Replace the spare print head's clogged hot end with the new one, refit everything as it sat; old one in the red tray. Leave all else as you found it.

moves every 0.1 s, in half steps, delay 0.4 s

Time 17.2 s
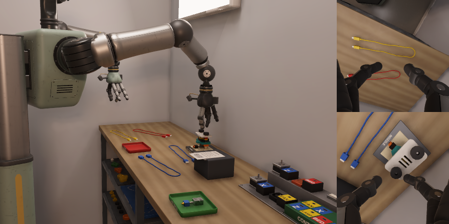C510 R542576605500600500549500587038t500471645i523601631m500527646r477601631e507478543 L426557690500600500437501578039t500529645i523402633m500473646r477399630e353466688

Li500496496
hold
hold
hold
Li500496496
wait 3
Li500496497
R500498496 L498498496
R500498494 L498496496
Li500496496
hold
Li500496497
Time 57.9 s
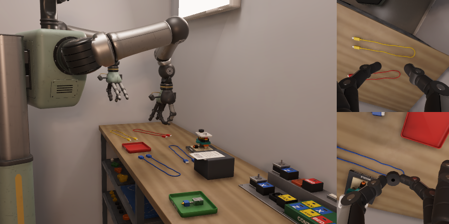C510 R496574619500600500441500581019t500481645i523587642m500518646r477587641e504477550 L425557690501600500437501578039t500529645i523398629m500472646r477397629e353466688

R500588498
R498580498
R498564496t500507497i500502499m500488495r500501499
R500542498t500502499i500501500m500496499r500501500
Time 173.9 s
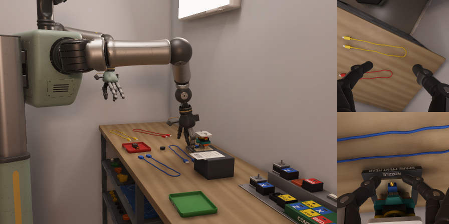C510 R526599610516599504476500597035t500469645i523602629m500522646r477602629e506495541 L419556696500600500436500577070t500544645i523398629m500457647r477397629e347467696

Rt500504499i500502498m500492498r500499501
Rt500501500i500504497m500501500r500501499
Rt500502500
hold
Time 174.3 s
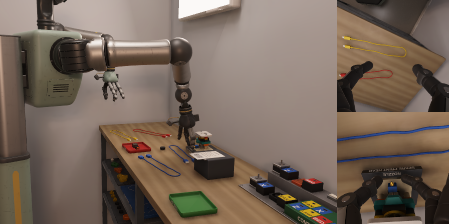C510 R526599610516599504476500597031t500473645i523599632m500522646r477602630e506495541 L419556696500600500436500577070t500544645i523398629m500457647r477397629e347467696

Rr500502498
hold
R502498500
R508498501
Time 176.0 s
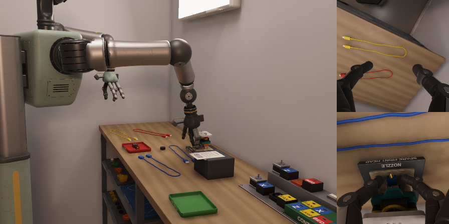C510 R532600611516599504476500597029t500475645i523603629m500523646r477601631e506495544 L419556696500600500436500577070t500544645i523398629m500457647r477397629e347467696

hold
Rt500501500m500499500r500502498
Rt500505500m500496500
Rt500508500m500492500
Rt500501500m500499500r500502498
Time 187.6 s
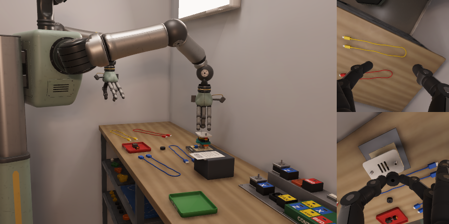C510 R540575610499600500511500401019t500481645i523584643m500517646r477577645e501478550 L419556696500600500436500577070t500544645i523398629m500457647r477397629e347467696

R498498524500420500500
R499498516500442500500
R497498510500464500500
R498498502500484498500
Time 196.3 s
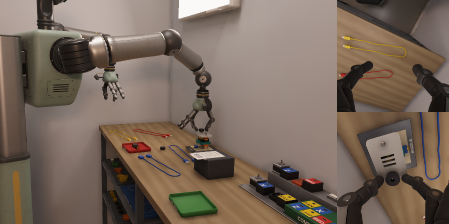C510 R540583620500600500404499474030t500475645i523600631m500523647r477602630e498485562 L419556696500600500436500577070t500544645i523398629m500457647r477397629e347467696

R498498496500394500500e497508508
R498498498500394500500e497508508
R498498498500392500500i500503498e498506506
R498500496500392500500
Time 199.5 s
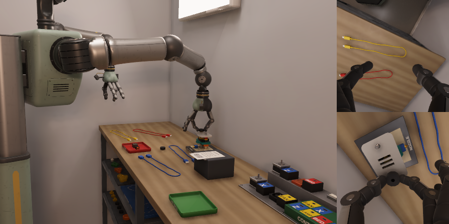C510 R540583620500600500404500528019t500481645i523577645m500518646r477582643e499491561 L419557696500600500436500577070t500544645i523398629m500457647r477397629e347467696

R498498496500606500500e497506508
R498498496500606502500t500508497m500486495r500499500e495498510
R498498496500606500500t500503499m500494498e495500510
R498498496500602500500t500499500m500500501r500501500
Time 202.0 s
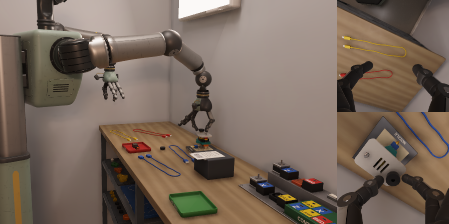C510 R540583620500600499404500529030t500475645i523603629m500523647r477600631e498486562 L419556696500600500436500577070t500544645i523398629m500457647r477397629e347467696

R498498498500392500500e495504510
R498498498502392498500e500510504
R498498496502394500500e500510504
R498498496500394500500e497508508
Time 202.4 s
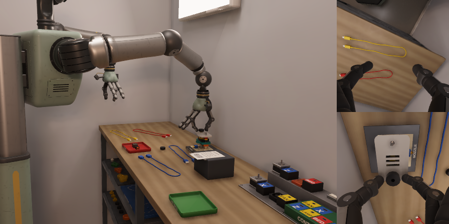C510 R540583620500600500413499452030t500475645i523603629m500523647r477600631e498486562 L419556696500600500436500577070t500544645i523398629m500457647r477397629e347467696

R498500496500394498500
R498500498500394500500e495502510
R498496498500394500500e497508508
R498498496500394500500t500502500m500498500r500502498
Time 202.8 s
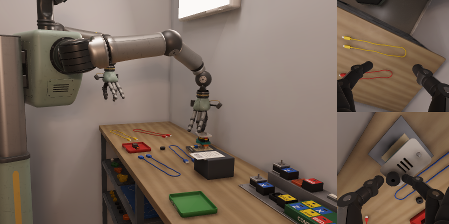C510 R540583620499600500474500403030t500475645i523603629m500523647r477600631e498486562 L419556696500600500436500577070t500544645i523398629m500457647r477397629e347467696

R498500496502392500500t500505500m500495500
R498498498502398500500m500495500
R498496498500438500500t500502500m500498500r500503497
Rt500503499i500499501m500496498r500502498
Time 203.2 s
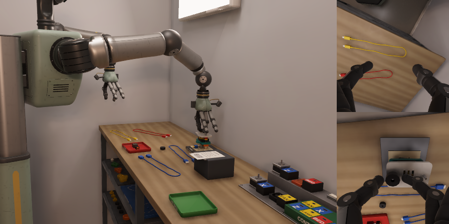C510 R540583620500600500550500414030t500475645i523603629m500523647r477600631e498485562 L419556696500600500436500577070t500544645i523398629m500457647r477397629e347467696

Rt500506497i500497503m500490496r500500499
Rt500510496i500493506m500485494r500497503
R498498496500508500500i500492506r500495504
R498498496500544500500t500509497i500493506m500486495r500495504
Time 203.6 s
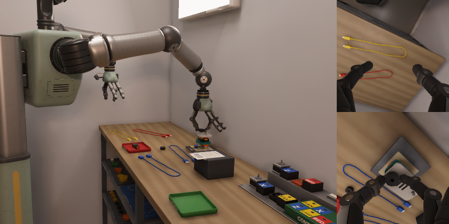C510 R540583620500600500590500456023t500478645i523603629m500519647r477599632e497482563 L419556696500600500436500577070t500544645i523398629m500457647r477397629e347467696

R498498496500584500500i500494505r500495504
R498498498500602500500i500493504r500496503
R498498498500608500500i500495503r500497502
R498498498500606500500
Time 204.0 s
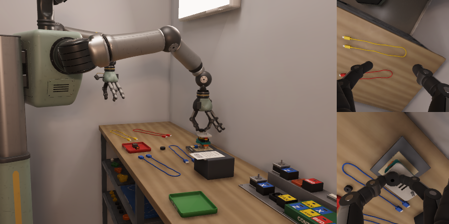C510 R540583620500600499587500450019t500480644i523595635m500517645r477595636e497483563 L419556696500600500436500577070t500544645i523398629m500457647r477397629e347467696

R498498498500606500500
R498498498500604500500r500499501
R498498498500608500500e500516506
R498498498500606500500e495504510
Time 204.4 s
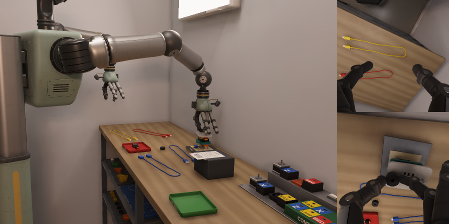C510 R540583620500600500528500404019t500480644i523585642m500517646r477590640e499488562 L419556696500600500436500577070t500544645i523398629m500457647r477397629e347467696

R498498496500608500500
R498498498500606500500e495504510
R500498496500606500500e493498514
R500498496500606500500
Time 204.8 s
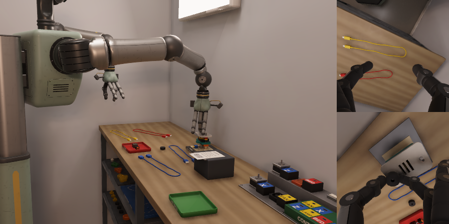C510 R540583620500600500452500412019t500480644i523584643m500517646r477588641e499491561 L419556696500600500436500577070t500544645i523398629m500457647r477397629e347467696

R498498496500606500500e497508508
R498498496500608500500e495500510
R500498498500608500500e493500514
R498498496500608500500
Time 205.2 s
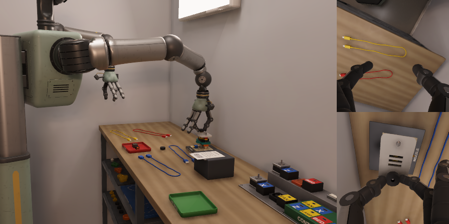C510 R540583620500600500404500473019t500481644i523584643m500518646r477587641e499491561 L419556696500600500436500577070t500544645i523398629m500457647r477397629e347467696

R498498496500608500500e495504510
R500498496500606502500e495500512
R498498496500608500500e493502514
R498498496500606500500e498502506
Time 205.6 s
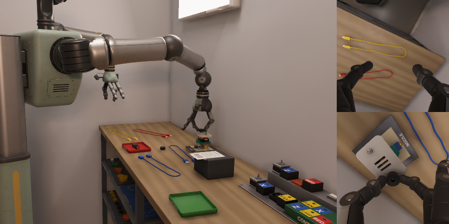C510 R540583620500600500414500551019t500481644i523584643m500517646r477587641e499492561 L419556696500600500436500577070t500544645i523398629m500457647r477397629e347467696

R498498496500610500500t500506498i500504498m500489496
R498498496500608500500t500502500i500501499m500496499e497506508
R498498496500600500500t500499500i500499500m500501500r500501500e495500510
R498498496500564500500i500499501
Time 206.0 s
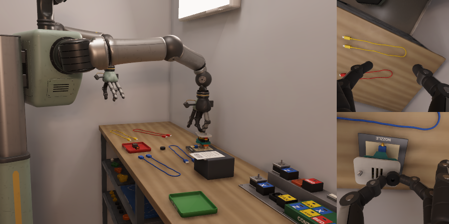C510 R540583620500600500475500597019t500481644i523584643m500517646r477587641e499491561 L419557696500600500436500577070t500544645i523398629m500457647r477397629e347467696

Rm500501500
Rt500499500
R498498496500500500500t500497500i500502499m500503500r500502499
R498498498500494500500i500503498
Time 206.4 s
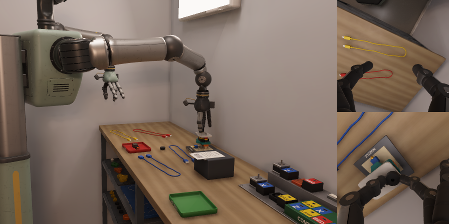C510 R540583620500600500547500588022t500479645i523584643m500519646r477587641e499491561 L419556696500600500436500577070t500544645i523398629m500457647r477397629e347467696

R498498498500456500500r500502499
R496498498500414500500i500507495r500506496
R496498498502396500500t500499500i500509494m500501500r500506495e493480508
R496500496502394500500i500514490r500505496
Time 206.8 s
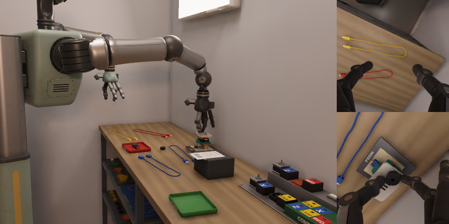C510 R541583620500600500550500587027t500477644i523586642m500522646r477589640e499491562 L419556696500600500436500577070t500544645i523398629m500457647r477397629e347467696

R498498496500394500500i500509493r500504497
R498498498500394500500r500511491e493500514
R498498498500392498500i500504497r500510492
R498500496500394500500i500505496e497508508
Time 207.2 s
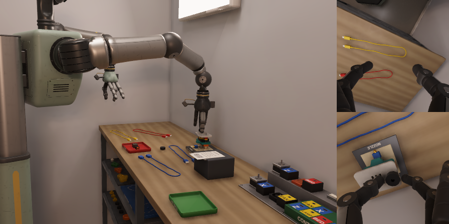C510 R540583620500600500482500598029t500476645i523593637m500523646r477592638e499487562 L419556696500600500436500577070t500544645i523398629m500457647r477397629e347467696

R498498496500392500500e500514506
R498500496502396500500i500504497r500501499
R500500496502392500500i500504496e497506508
R498498498500394500500i500503497e497508508
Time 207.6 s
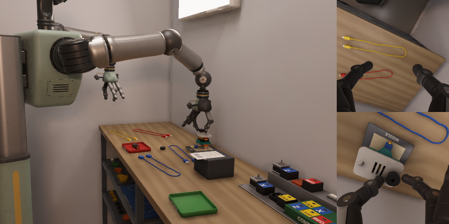C510 R540583620500600500417500555030t500476645i523597634m500523646r477601630e498486562 L419556696500600500436500577070t500544645i523398629m500457647r477397629e347467696

R496498498500394498500i500504497e495504512
R498498498500392498500e495502510
R498498498500392500500i500503497e498506506
R498498496500392500500i500501499e497508508
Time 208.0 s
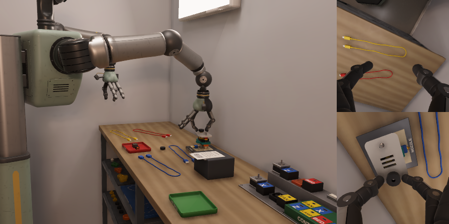C510 R540583620499600500402499480030t500476645i523599632m500523646r477602630e498486562 L419556696500600500436500577070t500544645i523398629m500457647r477397629e347467696

R498498496500392500500e497508508
R498500496502392500500
R498500498502394500500e497506508
R498498498500394500500e497512510
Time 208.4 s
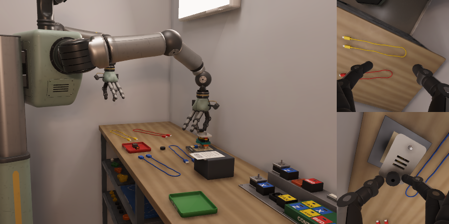C510 R540583620500600500446500416030t500476645i523603629m500523646r477602629e498486562 L419556696500600500436500577070t500544645i523398629m500457647r477397629e347467696

R498498496500394500500
R498498496500392500500t500501500m500499500e495502510
R498498498500394500500t500504500m500495500
R498498498502400500500
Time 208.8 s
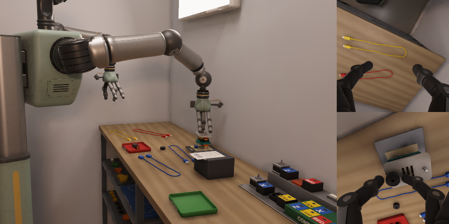C510 R540583620500600500523500403030t500476645i523603629m500523646r477602629e498486562 L419556696500600500436500577070t500544645i523398629m500457647r477397629e347467696

R498496498502438500500t500504500m500495500
R498498496t500501500m500499500
Rt500504499i500497502m500493498r500498502
R498500496500500500500t500508497i500494505m500487495r500495504
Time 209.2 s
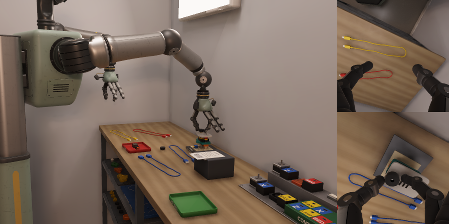C510 R540583620500600500585500447024t500478645i523603629m500520646r477602629e497484563 L419556696500600500436500577070t500544645i523398629m500457647r477397629e347467696

Rt500510497i500494505m500485494r500494505
R498498498500508500500i500494505r500494505
R498498498500544500500t500510497i500494505m500486495r500494505
R498498498500584498500i500493505r500494505
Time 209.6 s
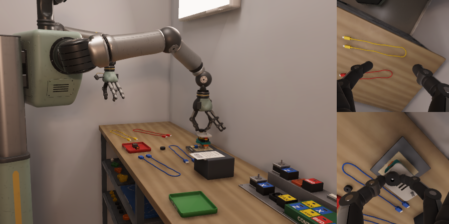C510 R540583620499600500590500456020t500479644i523600631m500517646r477601631e497483563 L419556696500600500436500577070t500544645i523398629m500457647r477397629e347467696

R498498496500604500500i500493504m500485495r500494504
R498498496500606500500i500493504r500496503
R498498498500608500500i500493504r500497502
R498498498500606500500i500493504r500497502
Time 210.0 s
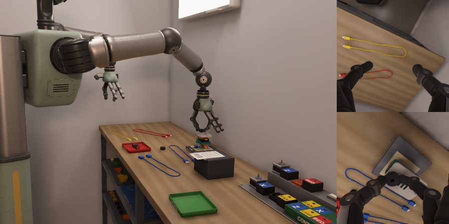C510 R540583620500600500571500430019t500480644i523593637m500517646r477593637e498485562 L419556696500600500436500577070t500544645i523398629m500457647r477397629e347467696

R498498498500608500500i500493504m500485494r500499501e497518510
R498498498500606500500
R498498498500608500500e497508508
R500498496500608502500e495502512
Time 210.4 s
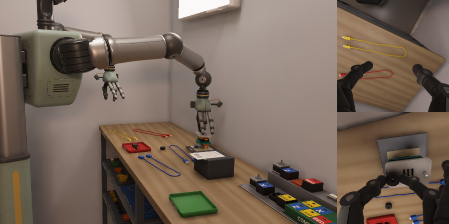C510 R540583620500600500499500400019t500480644i523584642m500517646r477589640e499490561 L419556696500600500436500577070t500544645i523398629m500457647r477397629e347467696

R500498496500608500500e495500510
R498498498500608500500
R500498496500608500500e495504510
R500498496500606500500e495500510
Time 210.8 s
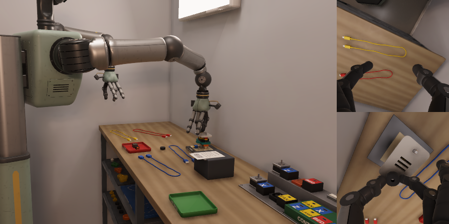C510 R540583620500600500429500430019t500480644i523579645m500517646r477588641e499491561 L419556696500600500436500577070t500544645i523398629m500457647r477397629e347467696

R498498496500608500500e495498508
R498498496500608500500
R498498496500608500500e495504510
R498498496500608500500
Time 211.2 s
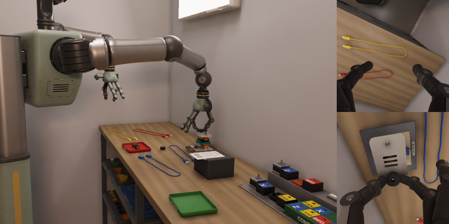C510 R540583620500600500400500503019t500481644i523579645m500518646r477588641e499491561 L419556696500600500436500577070t500544645i523398629m500457647r477397629e347467696

R498498496500606500500e493504514
R498498496500606502500e495500512
R498498496500608500500e493502514
R498500496500608500500t500507498i500499500m500488496e495504510
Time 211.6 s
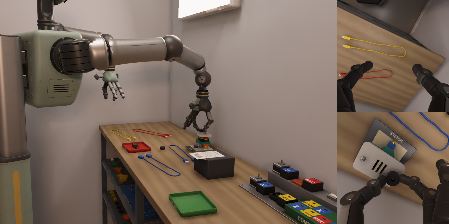C510 R540583620500600500433500574019t500481644i523579645m500518646r477588641e499492561 L419556696500600500436500577070t500544645i523398629m500457647r477397629e347467696

R498498496500606500500t500502499i500499500m500496499e495506510
R498498496500602500500t500499500i500501500m500501500r500501500e498502506
R498500496500564500500i500501500
R498498496500522500500t500499500m500501500
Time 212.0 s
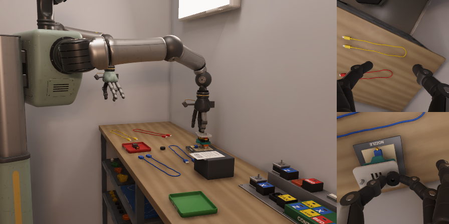C510 R540583620500600500505500600019t500481644i523579645m500518646r477588641e499491562 L419557696500600500436500577070t500544645i523398629m500457647r477397629e347467696

Rt500499500
Rt500497500m500502500r500499501
Rt500496500m500503500
R498498498500474500500t500498500r500499501
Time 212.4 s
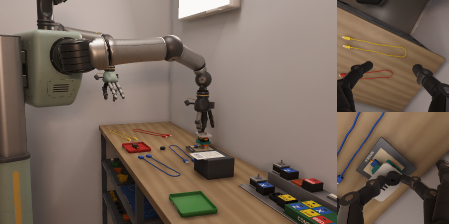C510 R540583620500600500552500586023t500479645i523580645m500520647r477588641e499491561 L419556696500600500436500577070t500544645i523398629m500457647r477397629e347467696

R498498498500430500500t500499500i500509495r500506496
R498498498502400500500t500499500i500516490
R496500496502390500500i500517489m500501500r500511492e493478508
R498498496500388500500i500512492e493486510
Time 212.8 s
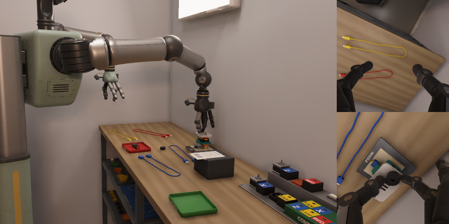C510 R540583620500600500545500589028t500476645i523580645m500522647r477587641e499491562 L419556696500600500436500577070t500544645i523398629m500457647r477397629e347467696

R498498496500386498500i500509493r500508494
R498500498500388500500r500504497e495502510
R498498498500388500500i500503497r500504496e495506512
R498500498500390500500r500503497e497508508
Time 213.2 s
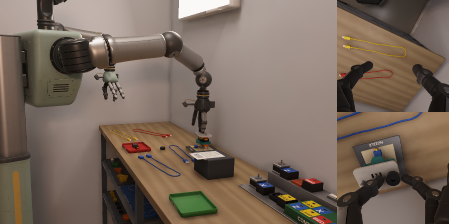C510 R540583620500600500469500595030t500475645i523597634m500523647r477596635e498487562 L419556696500600500436500577070t500544645i523398629m500457647r477397629e347467696

R498498496502386500500i500502498e497508508
R498498496502388500500i500504497e498504506
R498498496500390498500e497506508
R498498498500390498500i500502498
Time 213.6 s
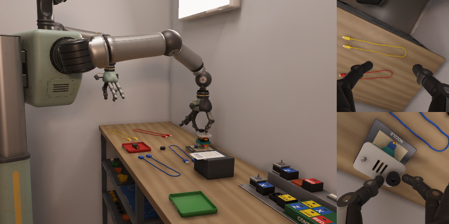C510 R540583620500600500409500540030t500475645i523600631m500524647r477601630e498486562 L419556696500600500436500577070t500544645i523398629m500457647r477397629e347467696

R498500498500388500500e495506512
R498498498500386500500e497510508
R498498496500388500500e500512504
R498498496502390500500
